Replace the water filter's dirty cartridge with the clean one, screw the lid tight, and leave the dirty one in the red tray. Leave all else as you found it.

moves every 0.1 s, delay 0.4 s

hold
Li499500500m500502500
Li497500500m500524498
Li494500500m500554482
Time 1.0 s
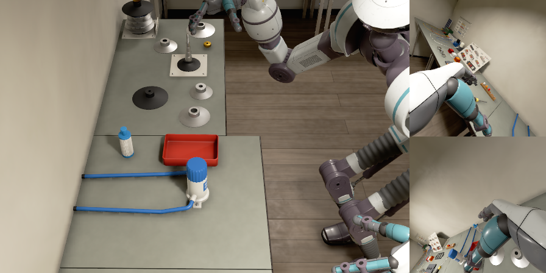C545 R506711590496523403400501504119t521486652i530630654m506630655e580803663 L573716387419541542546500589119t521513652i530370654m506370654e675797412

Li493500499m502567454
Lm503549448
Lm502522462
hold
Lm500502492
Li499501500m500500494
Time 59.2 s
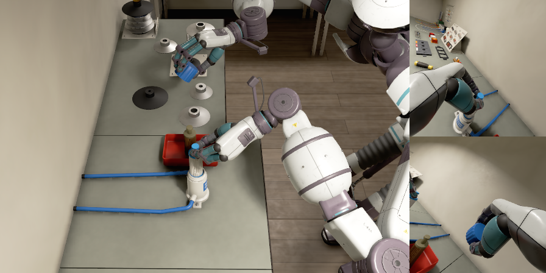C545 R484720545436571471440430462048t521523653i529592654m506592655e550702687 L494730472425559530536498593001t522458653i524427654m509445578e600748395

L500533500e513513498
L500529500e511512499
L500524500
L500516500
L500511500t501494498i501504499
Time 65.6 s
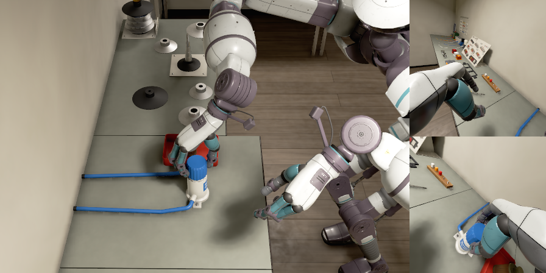C545 R491747472501600499403500476048t521524653i530592655m506591655e518679597 L531716418435573521530500595026t521474653i522409655m509446593e671711379

R500502500501556499500e508522448
R500503500501556499500e512515450
R500503500501556498500e521495450
R501503500501556499500e527484452
R501503500501557499500e529485456
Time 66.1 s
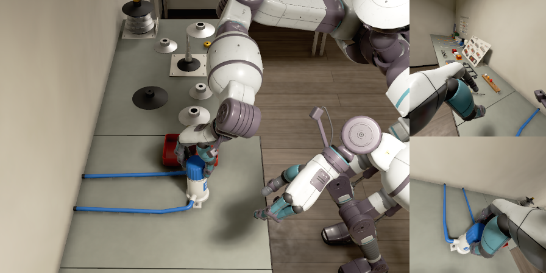C545 R491747472500600498428501569048t521523653i530592655m506591654e523678569 L531717417435573521530500595026t521474653i522409655m509446593e671712379

R501503500500556499500e524492462
R500503500500556499500e516502473
R500503499500555499500
R500503499499554499500e483523513
R500503500499552499500e472525532
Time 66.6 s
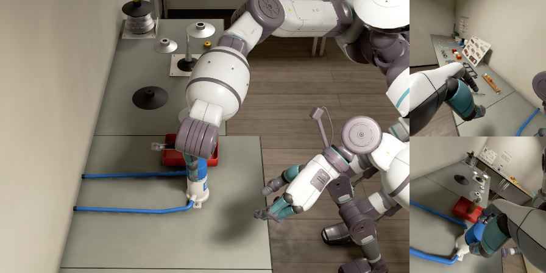C545 R491747472499600500521500598048t522523653i530592654m506591654e534676545 L531717417435573521530500595026t521474653i522409655m509446593e671711379

R500503500499551499500e467525546
R500503500499551499500e466523557
R500502500498552499500e468520565 Le500500500
R500502500498553499500
R500502499498554499500
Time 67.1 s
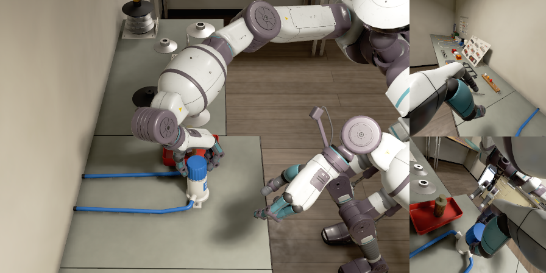C545 R491747472499600501592501538048t522523653i530592654m506591654e532683544 L531716418435573521530500595026t521474653i522409655m509446593e671711379

R500502499498555499500
R500501499498556500500
R500501499498556500500t501531493m501491498
R500501500498544500500
R500501500498522500500
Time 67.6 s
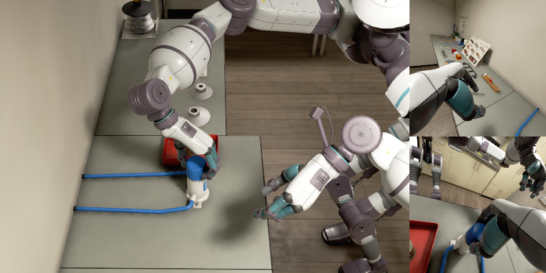C545 R491747472500600502585501447048t522523653i530592654m506591654e519687575 L531716418435573521530500595026t521474653i522409655m509446593e672711379

R500501499498506500500
hold
hold
Rt502516497i499490498m500495499
Rt500499500i500499500m500499500
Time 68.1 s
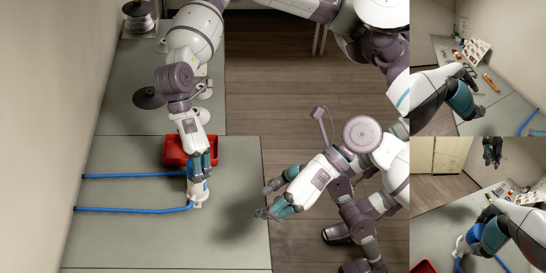C545 R492747472500600500531500405048t520523653i530591654m506591655e521672598 L531716417435573521530500595026t521474653i522409655m509446593e672711379

R499501499500499500500i500501500m500501500
hold
R498501501t500501500i500501500m500502500
R498501502500496500500t499500500i500501500
R498501502500478501500t500496500i500505500m500506500
R499501500500458501500i499506500m500507500
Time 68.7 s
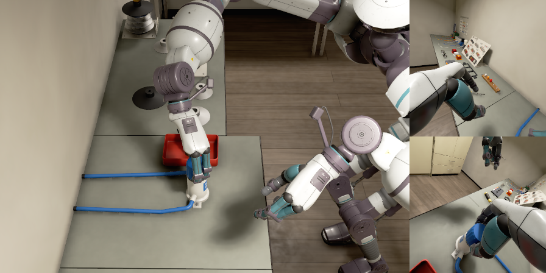C545 R492747472500600500531499405051t520520653i531592655m506591655e521672598 L531716417435573521530500595026t521474653i522409655m509446593e671711379

R498502500500446500500t501498500i499505500e493538447
R499501499501443500500m500501500
R501500498501442500500t501501500i500499500
R502501498502443500500
R502500499502453501500
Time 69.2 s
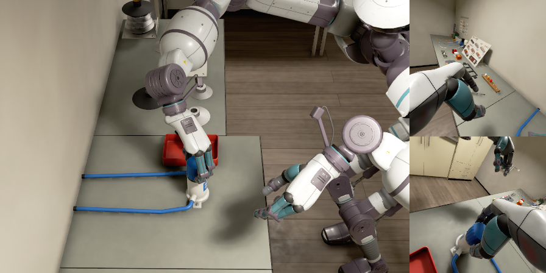C545 R491748473499600499558500418060t520517653i530598655m506597655e518681593 L531716418435573521530500595026t521474653i522409655m509446593e671711379

R501500499502465501500i500499500
R500499501502471501500
R501500500501472501500e515491468
R501501499501472501500e522473468
R501500498501473501500e527465466
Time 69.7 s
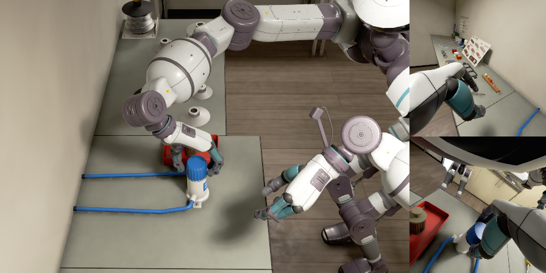C545 R491748472501600498600499502061t521518653i530599655m506599655e522692561 L531717417435573521530500595026t521474653i522409655m509446593e671711379

R500497499501473501500e528467468
R500499501501472501500e523476477
R499499501500465502500
R500501501500453501500e504486502
R500499500500445501500e492492517
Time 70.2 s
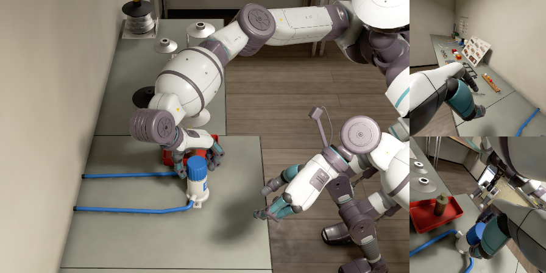C545 R491748472501600499586500551060t521518653i530598655m506599655e531685545 L531717417435573521530500595026t521474653i522409655m509446593e671711379

R501500500500443501500e482500530
R501500500500443502500e476507538
R500498499499443502500e472516545
R499498499499443502500e474515547
R499499500499443501500e478509551
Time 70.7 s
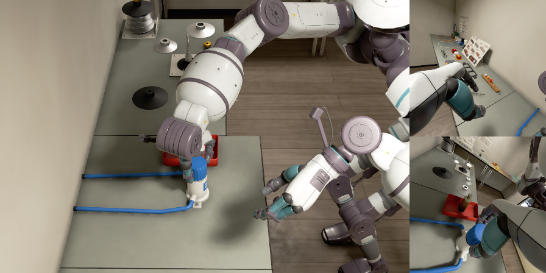C545 R491748473502600499530500595060t521518653i530598655m506599655e536676542 L531716417435573521530500595026t521474653i522409655m509446593e671711379

R500498500498443501500e482501553
R501498500498443501500
R501497500498443501500t500501500
R500498500498443500500m500499500
R500498500498444500500t500504500i500496500m500496500
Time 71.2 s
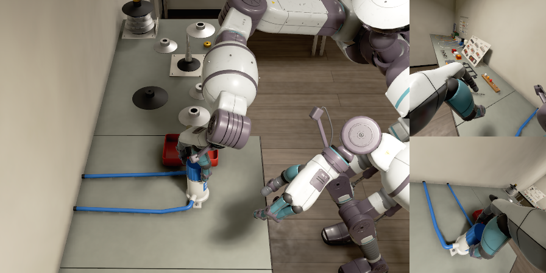C545 R491748472501600501434500575061t521517653i530598655m506599655e524681564 L531717417435573521530500595026t521474653i522409655m509446593e672711379

R500499500498446500500t500505500i500495500m500494500
R500498500497457500500i500495500m500494500
R499498500497477499500t500499500i500495500m500494500
R499498500498492499500i500499500m500494500
Rm500494500
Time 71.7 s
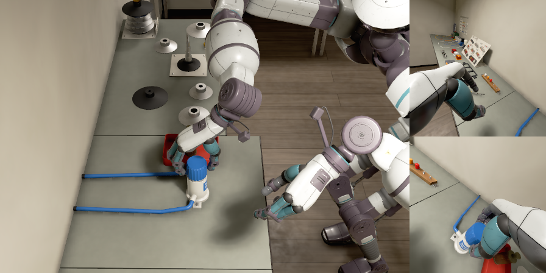C545 R491748472500600502402500482059t521518653i530598655m506597655e518681592 L531716417435573521530500595026t521474653i522409655m509446593e672711379

Rt500505499i500496499m500498499
Rt501517498i500489498m500495498
R501499500499510500500t502528494i500482496m500492496e499503494
R501499499499530500500t502531493i500479495m500489496
R501500499500547500500t503531493i499478496m500488497
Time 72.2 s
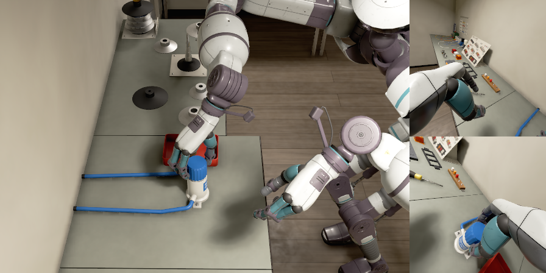C545 R491748472500600501417500444052t521519653i530594655m506589655e516686603 L531717417435573521530500595026t521474653i522409655m509446593e671711379

R501499498501556500500m501489497
R500499498501558500500
R500500498501558500500t505531493m501490497e514488438
R500500499502558500500e519484437
R499500498502558500500
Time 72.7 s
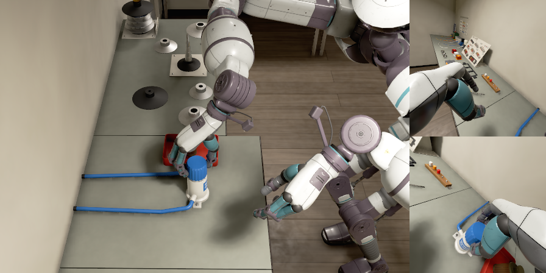C545 R491748473501600499402501478047t520523653i531592654m505588654e516685595 L531716418435573521530500595026t521474653i522409655m509446593e671711379

R498500498502558500500e516507446
R498501499501558499500e522493448
R498501499501558499500t508532493i499480495e529481450
R498501500501557500500e528484455
R497501500501556500500e524493462
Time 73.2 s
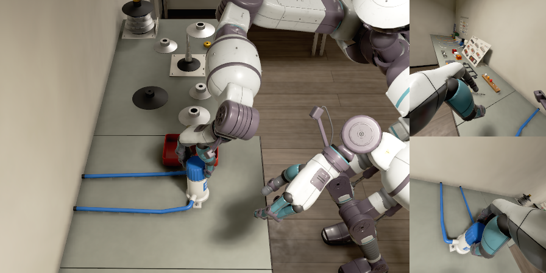C545 R492748473500600499432501573047t518522653i530591655m505588654e523681566 L531716417435573521530500595026t521474653i522409655m509446593e671711379

R496501500500557500500e516502470
R496501500500557500500e505511485
R496500501500554499500e488521508
R496501502500552499500e475525529
R496501503500551499500e469525543
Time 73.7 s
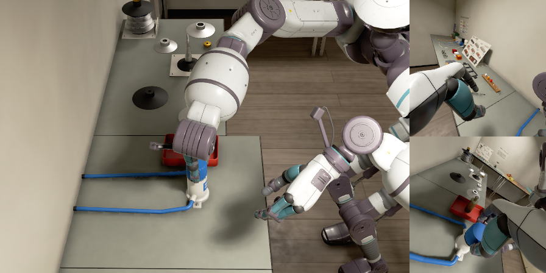C545 R492748472500600500527500596047t519522653i530591655m505587654e535676543 L531716417435573521530500595026t521474653i522409655m509446593e671711379

R496500503499551499500t508531492e468520554
R496500503499552499500e469518563
R497500504499553499500e474507569
R497500504499554499500
R499499504499556499500t504531493
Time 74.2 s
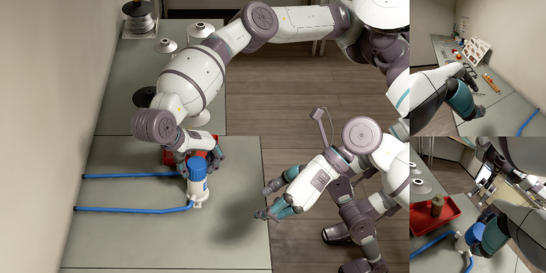C545 R492748472499600500594500533047t519522653i530592655m505588654e529685548 L531717417435573521530500595026t521474653i522409655m509446593e672711379

R499499504498557499500
R500499504498558500500
R500499504498548500500
R501499503498526500500
hold
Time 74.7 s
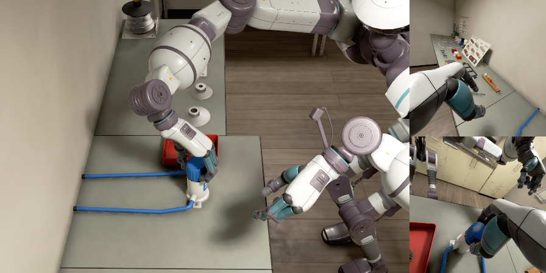C545 R491749471500600501582501442047t520523653i530592655m505588654e518685580 L531717417435573521530500595026t521474653i522409655m509446593e672711379

hold
hold
Rt504517497i500488498m501494498
Rt500501500i500499500m500499500
Rt500499500i500501500m500501500
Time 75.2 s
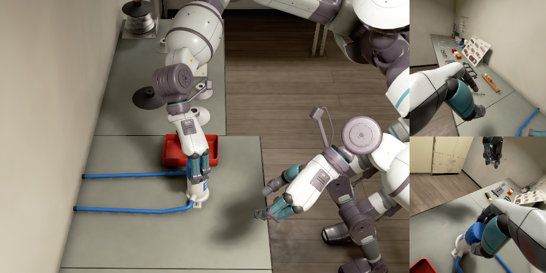C545 R491749472500600500531500405047t518524653i530593655m505589655e521672598 L531717417435573521530500595026t521474653i522409655m509446593e671711379

hold
Rt500499500i499500500m500501500
R500499501500496500500i500500499
R500499500500476500500t500495500i500504500m500504500e493521484
R499500500501456500500t502495500i500506500m501508499
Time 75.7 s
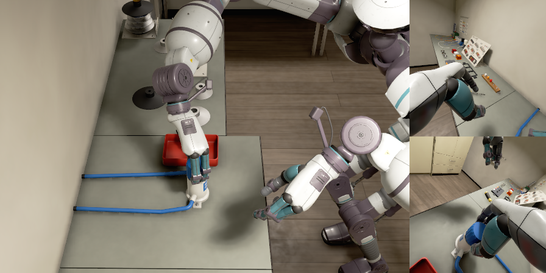C545 R491749472500600499531500405051t518522653i530595655m505591655e521672598 L531717417435573521530500595026t521474653i522409655m509446593e671711379

R499502500501445500500t503496500m501508499
R499502499501443500500t503499500i500501500m501504499
R500501498501442500500i500498500m501500500
R501499498501444500500t501501500i500497500m500498500e514523429
R502499499501455500500 Le501500500
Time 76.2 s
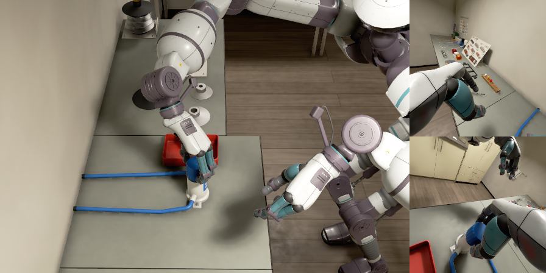C545 R491748473500600499567500426061t518518653i530600655m505597655e518679591 L531716418435573521530500595026t521474653i522409655m509446593e671711379

R501500500502466501500
R499499501502471502500
R501501500502472501500e516490468 Le501499500
R501501498501472501500e523472468
R500500498501472502500e528462465
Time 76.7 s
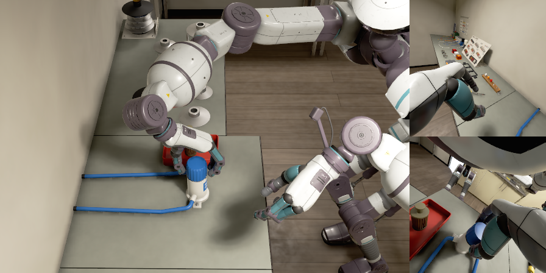C545 R491749472501600498600499509060t521518653i530598655m506598654e522694560 L531717417435573521530500595026t521474653i522409655m509446593e671712379

R500499500501471502500e527467470
R499498501501470501500e523476478
R499499501501461501500e514483490
R499501501500450501500e501488507
R500501500500444501500e490493522
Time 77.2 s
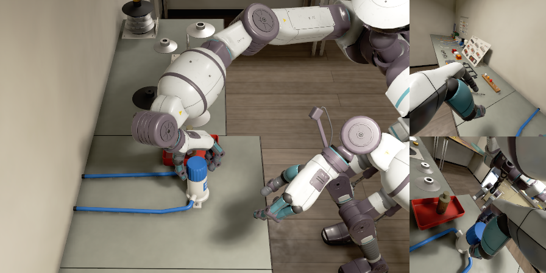C545 R491749472501600499582500557060t521518653i530598655m506598654e531685544 L531717417435573521530500595026t521474653i522409655m509446593e671711379

R500499500500443502500e481499533
R500499500500443502500e476507541
R500499500499443502500e472516547
R500499499498443501500e474515549
R499498499498443501500e478509553
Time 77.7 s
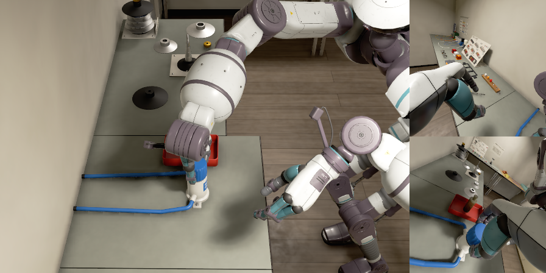C545 R491749472502600500514500599060t521518653i530598655m506598654e535677543 L531717417435573521530500595026t521474653i522409655m509446593e671711379

R499497500498443501500
R500498500498443501500
R501498500498442501500
R500498500498443501500i500498500m500499500
R500498501498445500500t500499500i500495500m500495500
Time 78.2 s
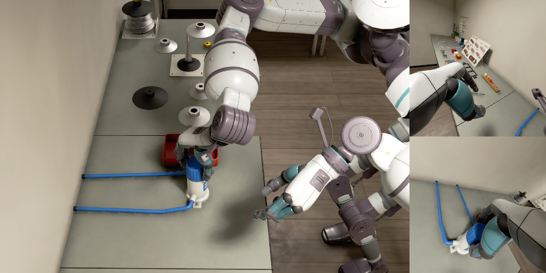C545 R491749472501600501422500563060t521518653i530598655m506598654e523682565 L531717417435573521530500595026t521474653i522409655m509446593e672711379

R500499500498447500500i500495500
R499498500497462500500i500494500m500495500
R499498500497483499500i500499500m500495500
R501498499498496499500m500495500
Rm500495500
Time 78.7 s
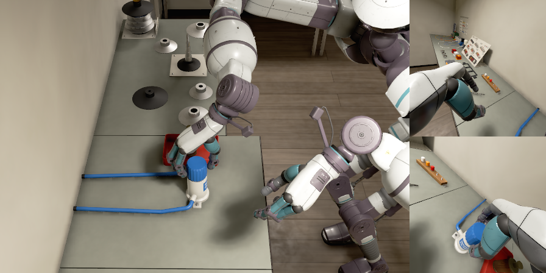C545 R491749473500600502406501467058t521517653i530595655m506596654e517682594 L531717418435573521530500595026t521474653i522409655m509446593e672711379

R501499500499499500500m500499500
R500500500499500500500t500507500i500495499m500499499
R500500500500515500500t501517498i500488498m500496498e500500487
R501500500500537499500t502527495i500482496m501492497
R501500499500552499500t503529494i499479496m501490498
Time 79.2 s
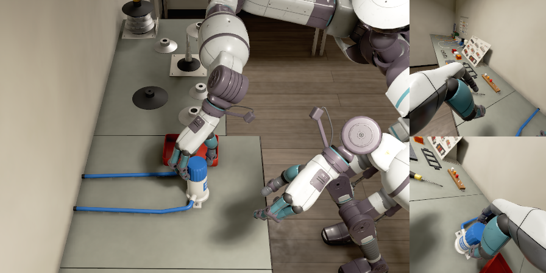C545 R491748472500600500417500445055t521517653i530595655m505590655e516687603 L531717417435573521530500595026t521474653i522409655m509446593e671711379

R500500498501557500500t503529494i499478495m501489498
R500500498502558500500t504530494
R500501498502558500500t505530493e516486436
R500501498502558500500t506531493e518489439
R500500498502558500500
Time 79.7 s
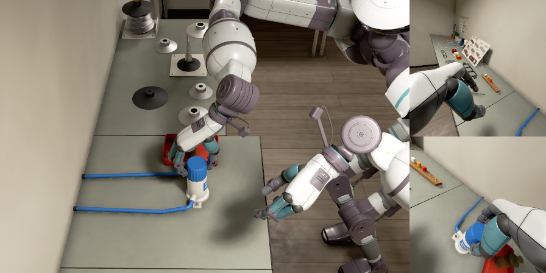C545 R491749473501600499400501495048t520522653i530592654m506588654e517685594 L531716417435573521530500595026t521474653i522409655m509446593e671712379

R499501498501558500500e517504448
R498501498501558500500e524490449
R498502499501558500500t508531493m500490497e528482450
R498502499501558500500e527487455
R497501499501558500500e525493462
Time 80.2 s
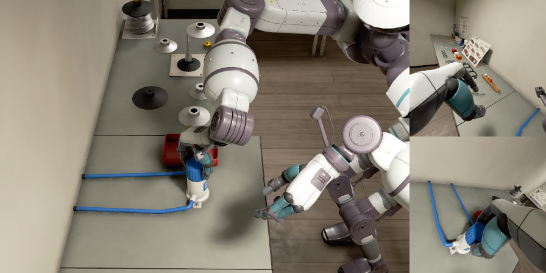C545 R492749473501600499445501583047t518522653i530591654m506588654e523682564 L531716417435573521530500595026t521474653i522409655m509446593e671711379

R496501500500558499500e514503474
R496501500500557500500e497516494
R496501500500554500500e482524517
R496501501500551499500e472528532
R496501502500551499500e469525547
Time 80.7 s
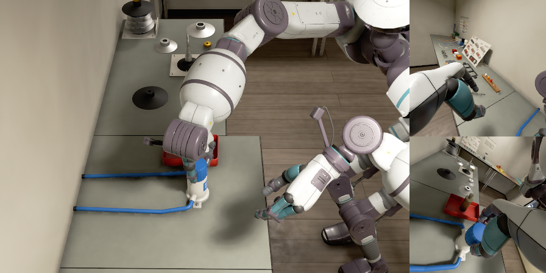C545 R492749472500600500544500590047t519522653i530591654m505588654e536676541 L531716417435573521530500595026t521474653i522409655m509446593e671711379

R496501503499551499500t507530493e468520558
R497500503499552499500e471513566
R497500503499553499500
R497500504499555499500
R498500504499557499500
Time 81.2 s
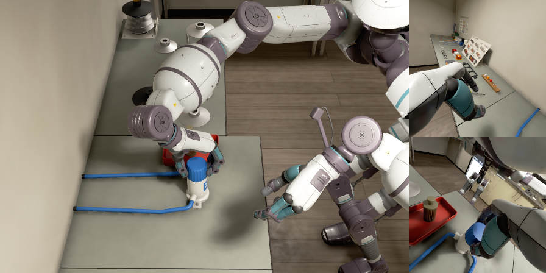C545 R492749471499600501598501517047t520522653i530592654m505588654e528686550 L531717417435573521530500595026t521474653i522409655m509446593e671712379

R499500504498558499500
R500500504498557500500t503530493
R500499504498539500500
R501499503498517500500
hold
